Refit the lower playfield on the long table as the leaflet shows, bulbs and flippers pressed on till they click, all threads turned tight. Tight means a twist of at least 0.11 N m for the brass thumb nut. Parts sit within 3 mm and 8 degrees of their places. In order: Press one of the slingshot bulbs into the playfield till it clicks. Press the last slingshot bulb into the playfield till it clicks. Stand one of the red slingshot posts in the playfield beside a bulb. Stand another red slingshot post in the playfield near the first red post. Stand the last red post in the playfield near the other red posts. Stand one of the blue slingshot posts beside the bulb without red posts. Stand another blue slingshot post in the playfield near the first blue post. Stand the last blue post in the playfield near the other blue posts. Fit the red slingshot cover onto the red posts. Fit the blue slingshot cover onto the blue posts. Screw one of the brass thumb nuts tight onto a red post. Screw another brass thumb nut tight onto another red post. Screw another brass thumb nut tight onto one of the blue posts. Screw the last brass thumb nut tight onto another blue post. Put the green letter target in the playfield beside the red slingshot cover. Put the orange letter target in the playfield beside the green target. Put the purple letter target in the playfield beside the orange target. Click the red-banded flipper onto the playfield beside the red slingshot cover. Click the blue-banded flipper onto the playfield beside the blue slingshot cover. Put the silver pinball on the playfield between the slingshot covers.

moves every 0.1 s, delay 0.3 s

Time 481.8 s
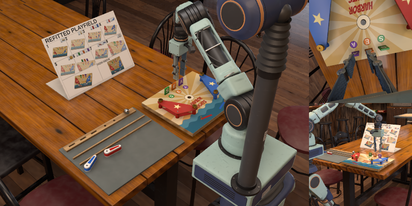C537 R526758647499600500438500422036e534649568

R464500448499482500500e490480469
R464500448499483500500e491483470
R464500448499483500500e492484471
R464499448500482500500e493486472
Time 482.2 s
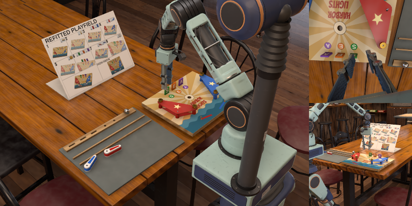C537 R511756624500600501461500408036e527636553

R465500449500482500500e493489473
R465500448499482500500
R464500448499483500500
R464499449500483500500
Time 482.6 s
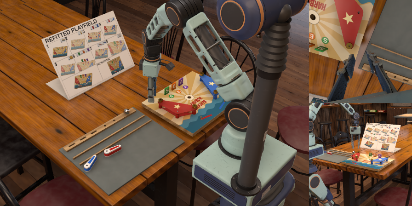C537 R496756601499600501487501401036e524629540

R465500448499482500500
R465500448499482500500
R465501449500483500500e489500476
R465503449500483500500e488503477
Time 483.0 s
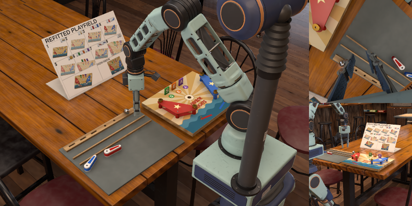C537 R480756577500600501514501401036e521625528

R467506452499484500500e487506481
R473512460499487500500
R478517469500489501500
R485521480500493501500
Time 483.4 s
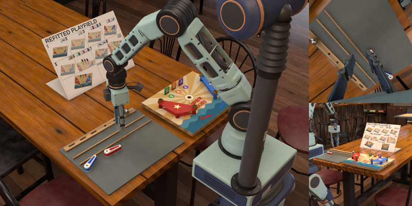C537 R465757554500600501540501409036e517625518

R493521490499496500500
R497516495
R499510499500500501500
R500505500
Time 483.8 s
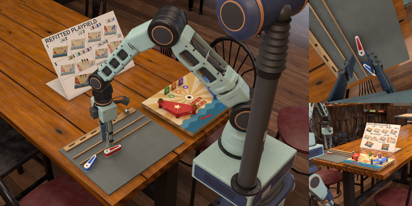C537 R455764540500600501555501416036e510630513

hold
hold
hold
R501503502
